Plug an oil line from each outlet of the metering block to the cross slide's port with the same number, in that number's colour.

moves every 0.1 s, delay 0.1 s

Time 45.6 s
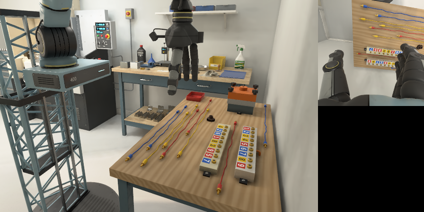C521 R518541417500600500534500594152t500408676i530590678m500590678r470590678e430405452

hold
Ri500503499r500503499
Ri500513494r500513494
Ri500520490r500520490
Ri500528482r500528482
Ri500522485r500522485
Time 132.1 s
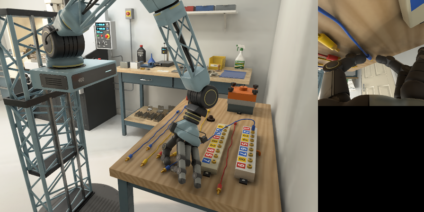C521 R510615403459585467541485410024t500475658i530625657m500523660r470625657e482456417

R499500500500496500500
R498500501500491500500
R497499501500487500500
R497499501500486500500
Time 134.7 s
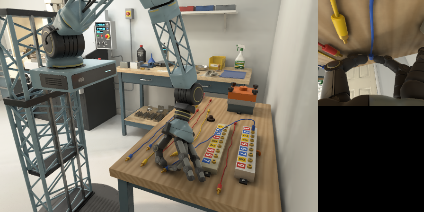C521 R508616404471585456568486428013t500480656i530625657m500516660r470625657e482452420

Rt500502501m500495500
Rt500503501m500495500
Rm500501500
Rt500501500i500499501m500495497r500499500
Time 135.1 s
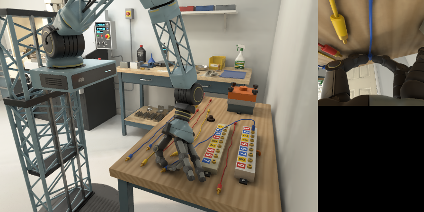C521 R508616404472585456568485428007t500482656i530625657m500512661r470625657e482452420

Rt500507497i500494505m500484490r500496503
Rt500513493i500493506m500475483r500493506
Rt500515492i500492506m500473481r500492506
Rt500516492i500492506m500472481r500492506
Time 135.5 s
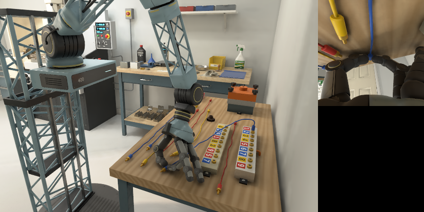C521 R508616404472585456568485428006t500482656i530618662m500512660r470618662e482452420

Ri500492506r500492506
Ri500492505m500472480r500492505
Ri500492505r500492505
Rt500516491i500492505r500492505
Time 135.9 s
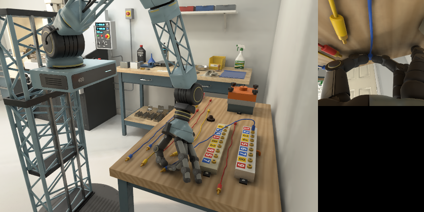C521 R508616404472585455568485428006t500482656i530612667m500511660r470610668e482452420

Ri500492505r500492505
R500501499i500492505r500492505
R500497499i500492505r500493504
R499493500
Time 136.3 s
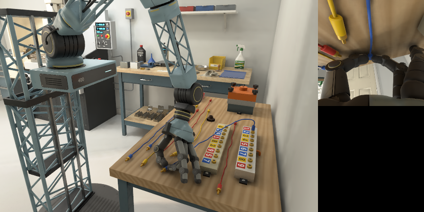C521 R509616403472585455568484428005t500482657i530608669m500511661r470599675e482452421

R499489501i500492505
R500486500t500515492i500491504m500474481r500498501
R500484499t500512494i500491504m500479485r500497501
R499483500t500508496i500492504m500484489r500496502
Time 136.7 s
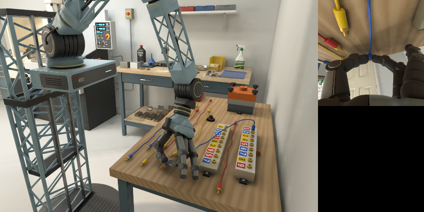C521 R508611404472585455568484428005t500483657i530598675m500511661r470597676e480449421

R500484500t500507496i500494503m500486491r500497501
R501490500i500497501
R500497500i500499500
Ri500502499
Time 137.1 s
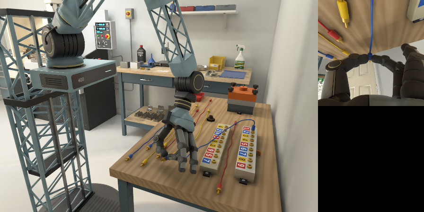C521 R508606404472585455568485428005t500482658i530592677m500511660r470593677e476444422

hold
hold
R502492501501502498500
R504483503503504497500
R508478508506507495500
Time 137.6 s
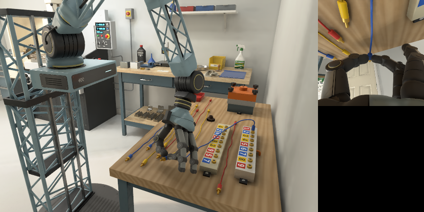C521 R509603404472586457566484427005t500482658i530593677m500511660r470593677e474441422

R513478512507509492500
R517480515508511490500t500509494m500484490r500501499
R518483517509512490500t500511493i500501499m500482488
R518487517509513489500t500509494m500484490
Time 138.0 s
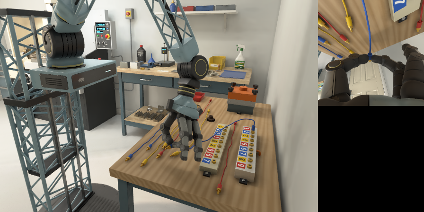C521 R515594410478593470553485417005t500482658i530594677m500511660r470594677e465434421

R519489516508513488500t500511493m500482488
R517491516507513488500t500513492m500479486e486490500
R516493516507513487500t500515491m500477484
R516495515506513487500t500516490m500474482
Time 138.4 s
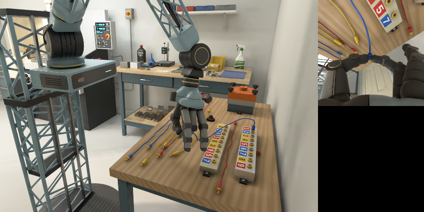C521 R523590417490598483534488407005t500482658i530594676m500511660r470594676e459430421

R515496515505512487500t500517489m500473481
R514497515504512486500t500516489i500499501m500475482
R515496515504513486500i500500501
R514497515503513486500t500517488m500473480
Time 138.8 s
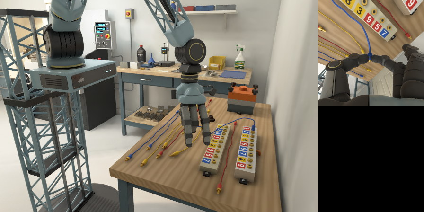C521 R530588424507599490513489401005t500482658i530594676m500510661r470594676e456426424

R513498513502512486500
R511499512501510489500
R508499509500508492500e511490528
R507499507500506493500e511492529
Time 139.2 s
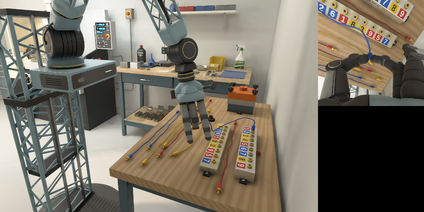C521 R535587430523597490495491400005t500482658i530595677m500510661r470594676e460421435

R507499506500506493500t500514491i500498500m500478485r500499501e513492533
R506499505499505494500t500511493i500496501m500483489r500495502e515493536
R505499504499504495500t500509494m500486491e515495536
R503499504499503497500t500511493i500499500m500484490r500499501e512496532
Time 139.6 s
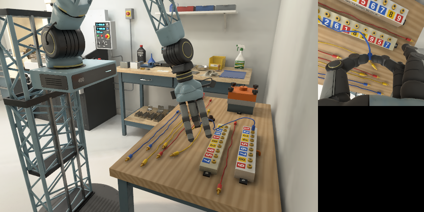C521 R538587432531595489487492401005t500482658i530592677m500510661r470593677e464419446

R500499504500503498500t500510493i500501500r500501500e504498513
R501500504500503498500t500508495m500488493e496501490
R504500502499503497500i500502499r500501499e493503479
R505499502499503496500r500502499e493503479
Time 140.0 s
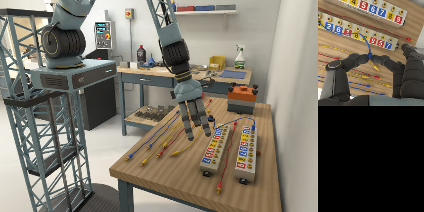C521 R539587434534593487482493402005t500482658i530592677m500510661r470592678e466418449

R504499504500503496500i500502499e493503481
R504499505500504496500
R508500508499507493500e496509476
R512500513498510489500e500514472
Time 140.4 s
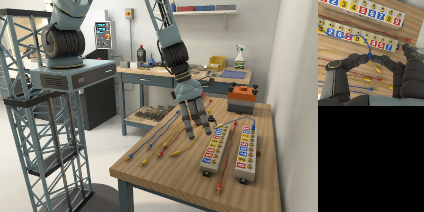C521 R541587435538591484477493403005t500482658i530594676m500510661r470594677e464420443

R515499515497512486500t500509494m500486492
R515499516496513486500t500511493m500484490r500501499
R515499516495513486500t500512492m500481488
R516499518495513487500t500514490m500479485
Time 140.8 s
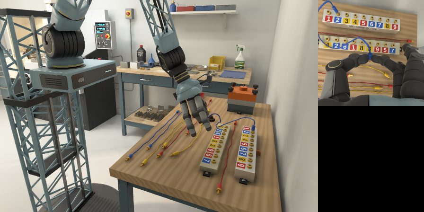C521 R548586442551581471457495410005t500482658i530594676m500510661r470594676e469428434

R516500518494513488500t500516489m500476483
R516501517493513488500t500517488m500474481
R517501518492513488500
R518500519492513489500
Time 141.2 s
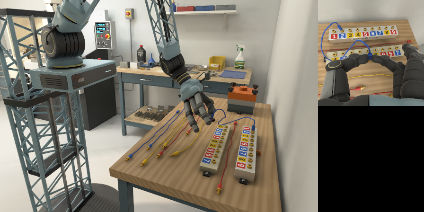C521 R555586449557568454440497420005t500482658i530594676m500511661r470595676e483438439

R519500520491513489500
R520500520491513490500
R522500522490514490500
R524501523490513491500
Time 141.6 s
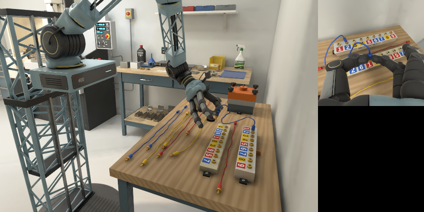C521 R564585457556553436425499434005t500482658i530594676m500511661r470595676e499451453

R522505523491511493500
R518508519493509494500
R512510512495505496500
R506511506498502498500t500514490i500498501m500478485r500498501
